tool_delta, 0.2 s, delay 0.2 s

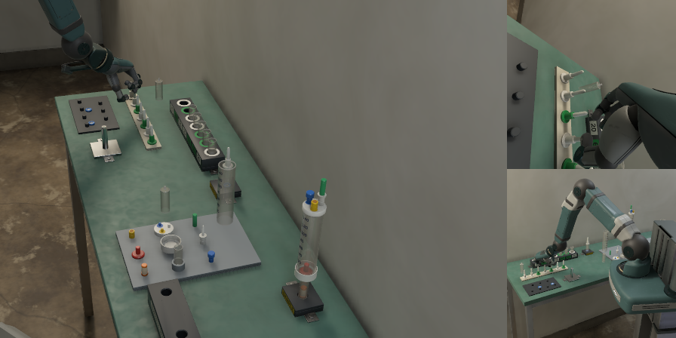R -277 909 1679, 39 92 -11, 43 -7 90, 14, tips 17 26 107, 17 67 108, 6 43 74. Base. Camera 980, 3 56 83, 100 -6 0

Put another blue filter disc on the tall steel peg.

R599477484507521504499t500500500i500500500m500500500 B500500500
